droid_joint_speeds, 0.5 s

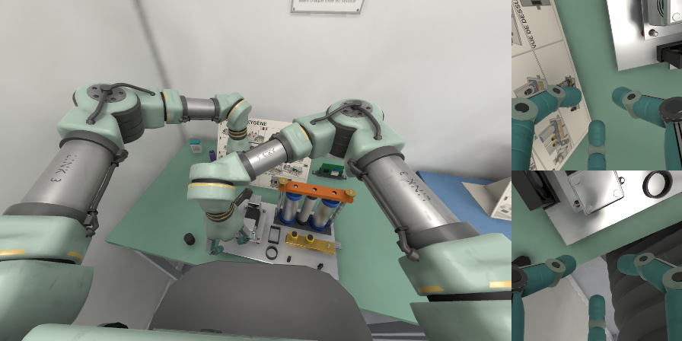R joints 96 -4 -99 117 -118 95 67, 299 94 1019, 0 -1 -100, -91 -42 0, 46, tips 0 -31 146, 27 16 147, -27 16 147. L joints 100 17 -112 77 -101 87 -141, 575 90 1020, 0 -1 -100, -99 -13 0, 35, tips 0 25 147, 22 -13 147, -22 -12 146. Torso joints 452. Base. Camera 111 10 1489, 69 3 -72, 5 -100 0

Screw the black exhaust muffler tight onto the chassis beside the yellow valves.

[0.00, 0.05, 0.00, 0.02, 0.00, -0.01, -0.01, 0.67, 0.000, 0.000, 0.000, 0.000, 0.000, 0.000, 0.000, 0.000, 0.000, -0.01, -0.05, 0.00, -0.06, 0.01, 0.02, -0.02, 0.76, 0.000, 0.000, 0.000, 0.000, 0.000, 0.000, 0.000, 0.000, 0.000, 0.000, -0.019, 0.109, 0.191]
